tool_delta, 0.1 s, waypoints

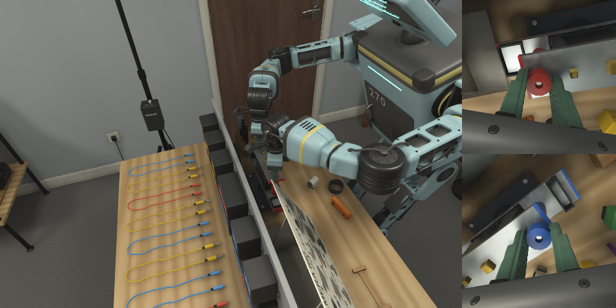R 41 759 869, -1 100 0, 17 0 99, 27. L 83 759 704, -1 100 0, 17 0 99, 27. Base. Camera 937, -6 68 73, 100 9 0

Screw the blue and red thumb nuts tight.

R500500499500500529510 L500500500500500529510 B501500500
